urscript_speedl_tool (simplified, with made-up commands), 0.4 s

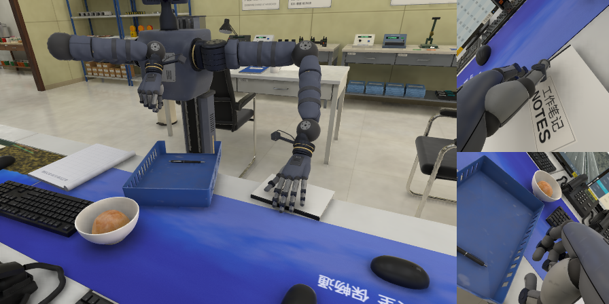R -265 318 1007, 0 100 0, -8 0 -100, 9, tips 17 30 106, 18 64 107, 6 43 74, -10 40 66, -21 39 59. L 166 516 729, -4 98 -18, 51 18 84, 21, tips 69 -87 86, 30 -119 116, 6 -128 123, -19 -121 117, -43 -102 102. Camera 510, -1 44 90, 100 3 0

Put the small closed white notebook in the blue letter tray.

right: speedl(in_tool([0.000, 0.000, 0.000, 0.00, 0.00, 0.00]), a=5)
right: rq_move(232)
right: set_thumb([0.000, 0.000, 0.000])
right: set_index([0.000, 0.000, 0.000])
right: set_middle([0.000, 0.000, 0.000])
right: set_ring([0.000, 0.000, 0.000])
right: set_little([0.000, 0.000, 0.000])
left: speedl(in_tool([-0.012, 0.009, -0.074, -0.01, -0.01, -0.02]), a=5)
left: rq_move(202)
left: set_thumb([0.000, 0.000, 0.000])
left: set_index([0.002, -0.003, -0.002])
left: set_middle([0.000, 0.000, 0.000])
left: set_ring([0.000, 0.000, 0.000])
left: set_little([0.000, 0.000, 0.000])
